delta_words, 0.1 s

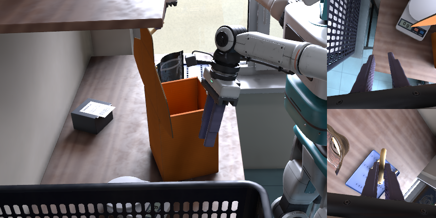R -72 727 1751, -24 95 17, -49 -27 82, 13. L 63 713 973, -25 96 -15, -25 9 96, 30. Base. Camera 1045, -3 54 84, 100 6 0

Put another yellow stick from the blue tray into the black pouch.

R right 33 down 6 near 57 tipnear 1 ccw 10 tipright 13 close 1 L right 0 B500500500
